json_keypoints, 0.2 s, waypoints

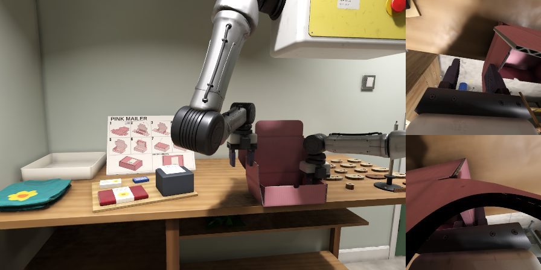R 231 -99 25, 0 0 -100, 3 -100 0, 9. L 223 183 138, 0 0 -100, 3 -100 0, 52. Base. Camera -626 418 366, 98 -11 -15, -11 -99 1
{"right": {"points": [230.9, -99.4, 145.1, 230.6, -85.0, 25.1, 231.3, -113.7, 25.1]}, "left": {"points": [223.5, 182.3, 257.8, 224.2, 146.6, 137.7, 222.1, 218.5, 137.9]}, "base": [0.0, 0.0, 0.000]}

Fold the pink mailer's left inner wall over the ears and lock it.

{"right": {"points": [231.0, -99.3, 145.3, 230.7, -89.4, 25.3, 231.3, -109.3, 25.3]}, "left": {"points": [224.6, 149.4, 259.1, 225.3, 113.6, 139.0, 223.1, 185.5, 139.1]}, "base": [0.0, -0.1, 0.000]}
